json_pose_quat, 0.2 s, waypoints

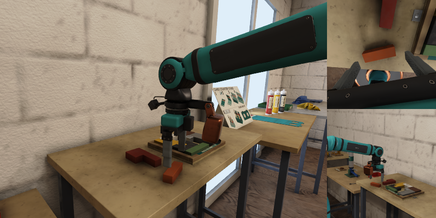R 484 -7 914, 1 -1 -100, 28 -96 1, 105. Camera 187 400 1132, 64 -75 -17, -76 -65 3
{"arm": {"position": [0.484, -0.007, 0.914], "rotation": [0.004, 0.990, 0.143, 0.005], "gripper": 0.105}}

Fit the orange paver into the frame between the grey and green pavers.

{"arm": {"position": [0.483, 0.000, 0.909], "rotation": [0.000, 0.989, 0.147, 0.001]}}
